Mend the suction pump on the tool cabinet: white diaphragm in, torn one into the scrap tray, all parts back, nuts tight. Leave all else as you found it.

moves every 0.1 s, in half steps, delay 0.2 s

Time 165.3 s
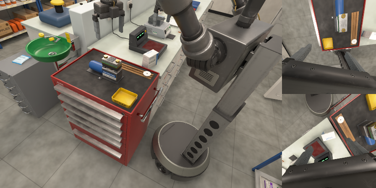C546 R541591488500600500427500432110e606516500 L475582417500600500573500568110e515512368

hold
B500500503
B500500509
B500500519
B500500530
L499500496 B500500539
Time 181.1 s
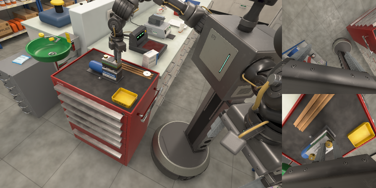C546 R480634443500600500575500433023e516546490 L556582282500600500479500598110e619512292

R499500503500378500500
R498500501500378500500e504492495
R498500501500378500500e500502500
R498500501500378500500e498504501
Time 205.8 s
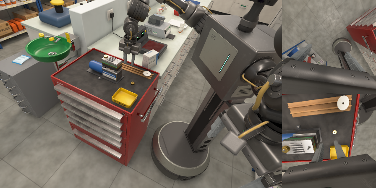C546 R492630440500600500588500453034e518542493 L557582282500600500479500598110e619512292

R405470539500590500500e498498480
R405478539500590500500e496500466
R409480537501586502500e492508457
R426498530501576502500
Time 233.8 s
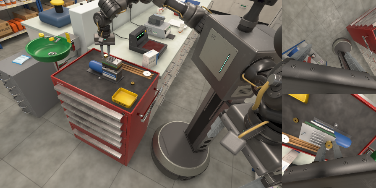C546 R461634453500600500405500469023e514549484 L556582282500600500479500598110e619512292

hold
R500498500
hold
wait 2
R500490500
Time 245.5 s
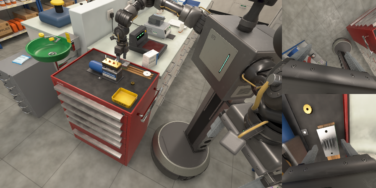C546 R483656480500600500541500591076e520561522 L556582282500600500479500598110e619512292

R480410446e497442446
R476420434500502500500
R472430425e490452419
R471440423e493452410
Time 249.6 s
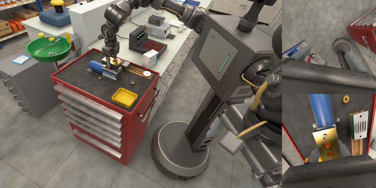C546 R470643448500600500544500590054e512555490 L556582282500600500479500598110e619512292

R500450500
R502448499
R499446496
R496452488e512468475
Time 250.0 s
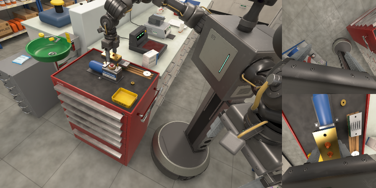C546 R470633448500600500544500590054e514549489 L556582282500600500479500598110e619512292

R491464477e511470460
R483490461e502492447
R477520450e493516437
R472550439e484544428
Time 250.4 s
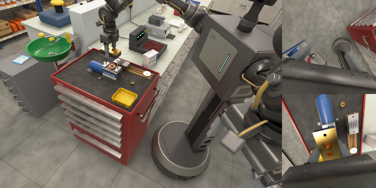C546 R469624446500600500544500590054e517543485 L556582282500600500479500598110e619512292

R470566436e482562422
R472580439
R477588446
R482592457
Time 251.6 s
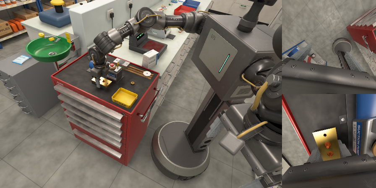C546 R458664422500600500544500590054e512577452 L556582282500600500479500598110e619512292

R503522501501500502517
R501514502
R500502500500500500500
hold
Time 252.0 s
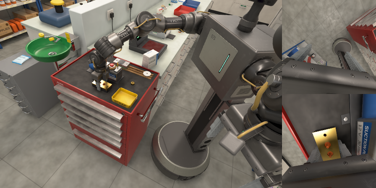C546 R458670422500600500544500590056e512581451 L556582282500600500479500598110e619512292

hold
hold
R501482502
R501462502500502500500
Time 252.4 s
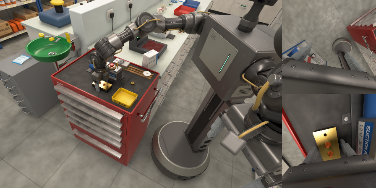C546 R458670422500600500544500590071e513582451 L556582282500600500479500598110e619512292

R500446500500510500500
R503442501500524500500
R500436500500554500500
R501436502500580500463
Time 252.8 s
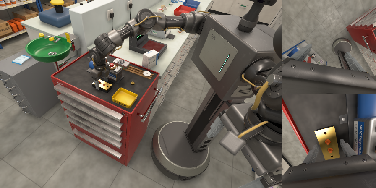C546 R458664422500600500547500588071e512577452 L556582282500600500479500598110e619512292

R505436507500594500500e503466505
R509438516500596500500e499450527
R513442530500596500500e495446549
R519450541500596500500e496444564
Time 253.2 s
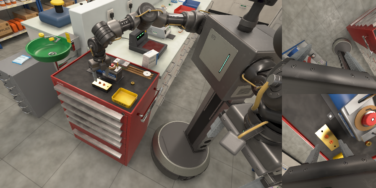C546 R458650423500600500584500555054e513570452 L556582282500600500479500598110e619512292

R520454547499598498500e497448570
R520458547499598498500e502448567
R521458544499596498500e506452561
R524458544500598500500e509454559
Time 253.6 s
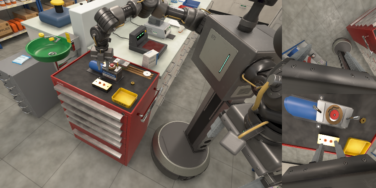C546 R462638431500600500598500480034e512556468 L556582282500600500479500598110e619512292

R525458546500598500500e511460558
R523462547500596500500e512464555
R520472547499590498500e510474554
R518488543499578498500e505490550
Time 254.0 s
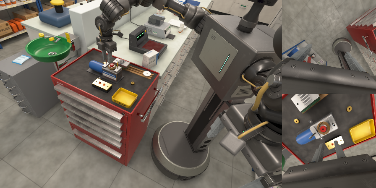C546 R467630440499600500563501422034e515548481 L556582282500600500479500598110e619512292

R513510530499558498500
R506522515500538500500
R501520504502518499500
hold
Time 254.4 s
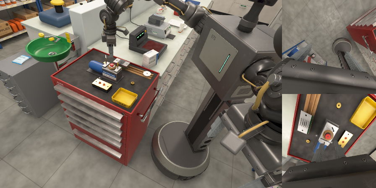C546 R470629448500600500518500402034e515548489 L556582282500600500479500598110e619512292

R502500499500500500500
hold
hold
hold
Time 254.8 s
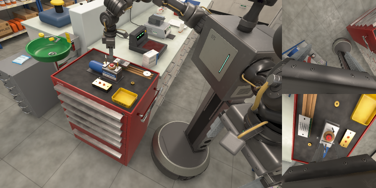C546 R470630448500600500513500401034e515549489 L556582282500600500479500598110e619512292

hold
hold
R500514500
R500530500
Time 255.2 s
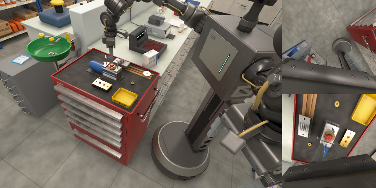C546 R470630448500600500513500401034e515549489 L556582282500600500479500598110e619512292

R500544500
R500548500
R500546500
R500540500
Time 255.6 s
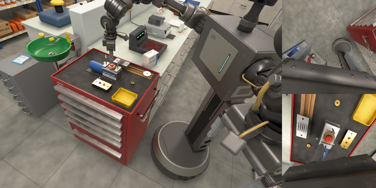C546 R470636448500600500513500401034e513552490 L556582282500600500479500598110e619512292

R500532500
R503526501
R500516500
R500506500
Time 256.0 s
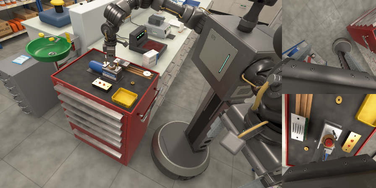C546 R470645448500600500513500401034e511558490 L556582282500600500479500598110e619512292

hold
hold
R500500500500500500466
hold
hold
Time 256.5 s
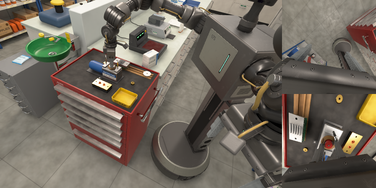C546 R470646448500600500513500401034e511559490 L556582282500600500479500598110e619512292

hold
hold
hold
R500500500500474500500e503488498
R500500500500428500500
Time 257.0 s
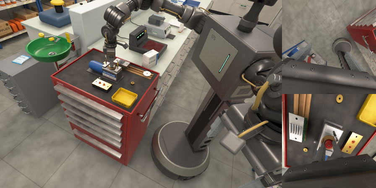C546 R470646448500600500513500401023e511559490 L556582282500600500479500598110e619512292

R500500500500390500500
R500500500500378500500
R500500500500376500500e503488493
R500500500500376500500e500498500
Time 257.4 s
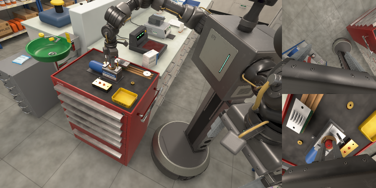C546 R470646448500600500562500422023e512555489 L556582282500600500479500598110e619512292

R500500500500376500500e498504501
R500500500500378500500
R500500500500378500500e500500500
R498500501500376500500
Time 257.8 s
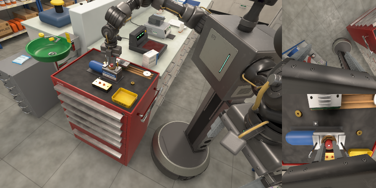C546 R470646448500600500599500488023e512555489 L556582282500600500479500598110e619512292

R498500501500378500500e500502500
R498500501500380500500e499506503
R498500501500378500500
R498500501500378500500e500498500
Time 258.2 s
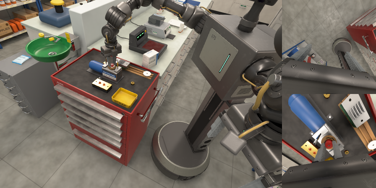C546 R470646448500600500565500576023e512555489 L557582282500600500479500598110e619512292

R497500499500378500500e499502498
R497500499500376500500e500502500
R497500499500378500500e500502500
R497500499500378500500
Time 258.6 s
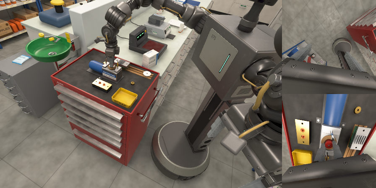C546 R470646448500600500495500600023e512555489 L557582282500600500479500598110e619512292

R499500498498378501500e500498500
R499500498498376501500e498506504
R499500498500378500500
R499500498500376500500e502496499
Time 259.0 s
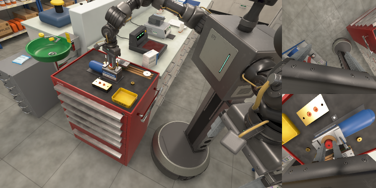C546 R470646448500600500420500560023e512554488 L557582282500600500479500598110e619512292

R499500498500378500500e499504503
R499500498500378500500
R499500498499404498510
R501500497499450498500
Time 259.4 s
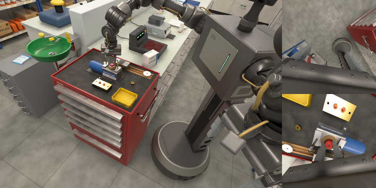C546 R470646448500600501403500477023e512555489 L556582282500600500479500598110e619512292

R501500497500484500500
hold
R499500503500526500500
R501500502500574500500
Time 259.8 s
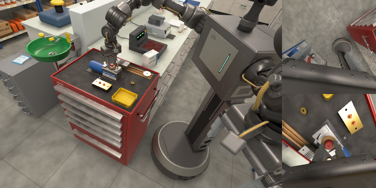C546 R470646448500600500422500437033e513553488 L556582282500600500479500598110e619512292

R501500502500608500500
R501500502500620500500
R498500501500622500500
R500502500500622500500e496514505
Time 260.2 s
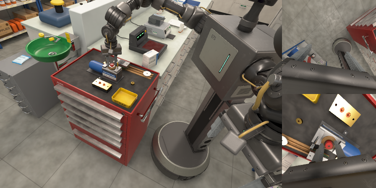C546 R470646448500600500401500487033e512557490 L556582282500600500479500598110e619512292

R500500500500622500500
R502500499500622500500e500500500
R500500500500622500500e501498497
R500498500500620500500e502496499
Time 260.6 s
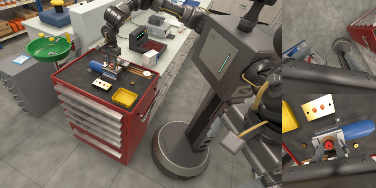C546 R470646448500600500427500568033e511560491 L556582282500600500479500598110e619512292

R500500500500622500500e502496499
R500500500500622500500
R500500500500620500500e500500500
R501500502500622500500e500496500
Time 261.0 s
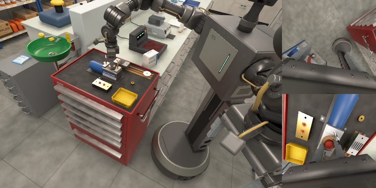C546 R470646448500600500505500600033e511559490 L556582282500600500479500598110e619512292

R500498500500622500500e501494497
R502500499500622500500e499498496
R500500500500620500500
R500500500500622500500e500502500
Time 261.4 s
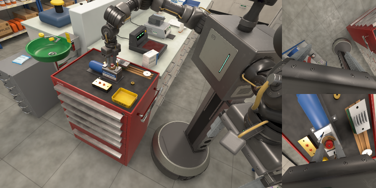C546 R470646448500600500580500561033e511559490 L556582282500600500479500598110e619512292

R501500502500624500500
R501498502500622500500e501496497
R501500502500620500500e500498500
R500500500500622500500e501496497
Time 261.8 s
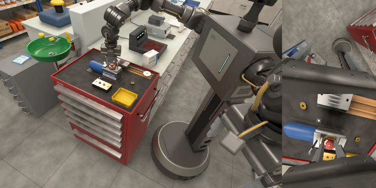C546 R470646448500600500598500478033e511560491 L556582282500600500479500598110e619512292

R500500500500622500500e499498496
R500500500500622500500e500500500
R500500500500594500466
R500500500500550500500
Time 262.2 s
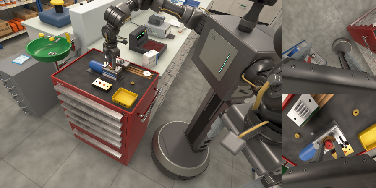C546 R470646448500600501546501411033e511559490 L556582282500600500479500598110e619512292

hold
hold
hold
hold
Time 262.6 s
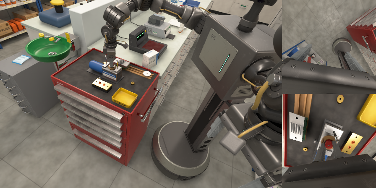C546 R470646448500600501515501401023e511560490 L556582282500600500479500598110e619512292

R500500500500472500500
R500500500500426500500
R500500500499392498500e507476495
R500500500499380498500
R500500500500378500500
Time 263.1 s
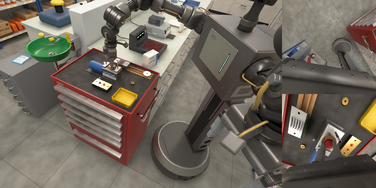C546 R470646448500600501537501407023e511559490 L556582282500600500479500598110e619512292

R500500500500378500500
R500500500500380500500e502496499
R500500500500380500500
R500500500500378500500e499504503
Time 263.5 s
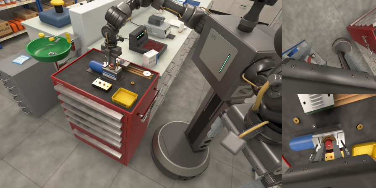C546 R470646448500600500598500479023e512554488 L556582282500600500479500598110e619512292

R500500500500376500500
R498500501500380500500e498502501
R498500501500380500500e497508502
R498500501500376500500
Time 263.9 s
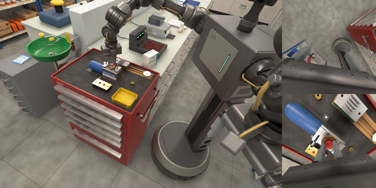C546 R470646448500600500585500552023e513554489 L556582282500600500479500598110e619512292

R498500501502378499500e499502496
R497500499500378500500
R497500499500378500500e501498497
R497500499500378500500e499504498
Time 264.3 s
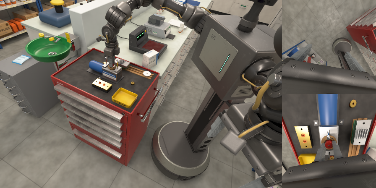C546 R470646448500600500505500600023e512555489 L557582282500600500479500598110e619512292

R497500499500380500500
R499500498500380500500e500500500
R499500498500378500500e499506506
R499502498500376500500
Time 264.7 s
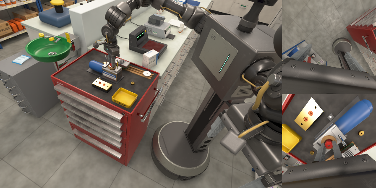C546 R470646448500600500434500575023e513554488 L556582282500600500479500598110e619512292

R499502498500380500500e501500502
R499502498500378500500e499504503
R499502498500378500500
R499502498500402500500
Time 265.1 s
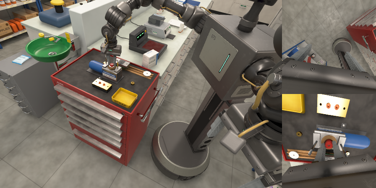C546 R470646448500600500400500498023e512554488 L556582282500600500479500598110e619512292

R501502497500450500500
R501502497500486500500
hold
hold
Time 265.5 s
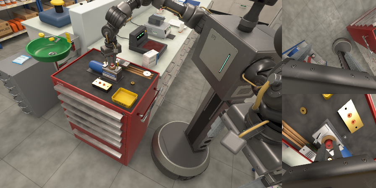C546 R470646448500600501422500438023e513553488 L557582282500600500479500598110e619512292

R500500500
hold
hold
hold
R500500500500500500510
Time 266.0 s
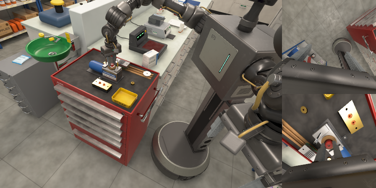C546 R470646448500600500422500437023e513553488 L556582282500600500479500598110e619512292

hold
hold
hold
R500500500500520500500
R502500499500564500500
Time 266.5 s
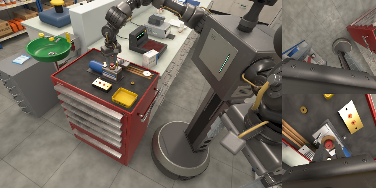C546 R470646448500600500422500437033e513553488 L556582282500600500479500598110e619512292

R501502497500602500500
R500502500500618500500
R498500501498622501500
R501500502498622501500
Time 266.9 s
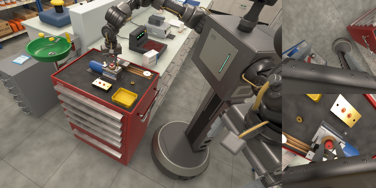C546 R470646448500600501402500483033e512557489 L556582282500600500479500598110e619512292

R500500500500622500500e499506503
R500500500500620500500e499498496
R500498500500620500500e501496497
R502500499500622500500e500500500
